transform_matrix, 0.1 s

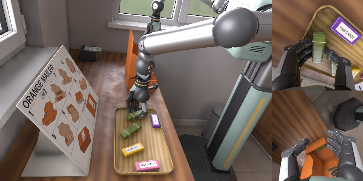R 502 -242 976, 1 -1 -100, -94 34 -1, 47, tips 0 -33 145, 23 32 147, 0 32 147, -23 32 146. L 535 320 826, 0 0 -100, -61 80 0, 29, tips 0 26 145, 23 -21 147, 0 -21 146, -23 -21 147. Base. Camera 549 971 1336, 1 -85 -52, -99 -8 12
right matrix: -0.342 -0.940 0.008 0.502 -0.940 0.342 -0.008 -0.242 0.005 -0.010 -1.000 0.976; gripper: 0.047; thumb: 0.000 -0.033 0.145; index: 0.023 0.032 0.147; middle: 0.000 0.032 0.147; ring: -0.023 0.032 0.146
left matrix: -0.795 -0.607 0.003 0.535 -0.607 0.795 -0.002 0.320 -0.001 -0.003 -1.000 0.826; gripper: 0.029; thumb: 0.000 0.026 0.145; index: 0.023 -0.021 0.147; middle: 0.000 -0.021 0.146; ring: -0.023 -0.021 0.147
base: 0.000 0.000 0.000

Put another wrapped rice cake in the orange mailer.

right matrix: -0.342 -0.940 0.007 0.502 -0.940 0.342 -0.008 -0.241 0.005 -0.010 -1.000 0.976; gripper: 0.048; ring: -0.023 0.033 0.146
left matrix: -0.800 -0.600 0.003 0.531 -0.600 0.800 -0.003 0.310 -0.001 -0.004 -1.000 0.853; gripper: 0.015; thumb: 0.000 0.013 0.141; index: 0.023 -0.013 0.145; middle: 0.000 -0.015 0.144; ring: -0.023 -0.014 0.145
